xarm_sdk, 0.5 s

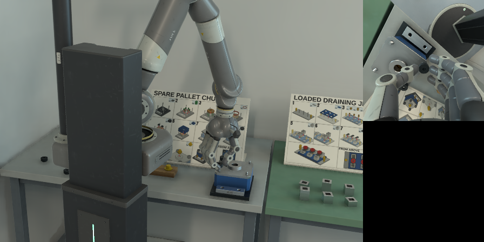R 341 -189 864, -3 3 -100, -75 66 4, 25, tips 0 -24 175, 30 21 177, 0 24 178, -30 22 178. Base. Camera -1125 -732 1575, 85 41 -34, 44 -90 3
arm.set_servo_cartesian([340.6, -189.4, 864.5, 177.5, 0.1, -131.4])
arm.set_gripper_position(138)
arm.move_thumb(0.0, -23.7, 174.9)
arm.move_index(30.3, 21.3, 176.9)
arm.move_middle(0.0, 24.3, 178.2)
arm.move_ring(-30.3, 21.7, 177.6)
base.move(0.0, 0.0, 0.0)

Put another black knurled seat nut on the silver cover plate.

arm.set_servo_cartesian([345.3, -190.2, 852.1, 175.4, -0.5, -132.9])
arm.set_gripper_position(54)
arm.move_thumb(0.0, -21.0, 174.1)
arm.move_index(30.3, 22.2, 176.9)
arm.move_middle(0.0, 20.5, 177.1)
arm.move_ring(-30.3, 21.6, 177.6)
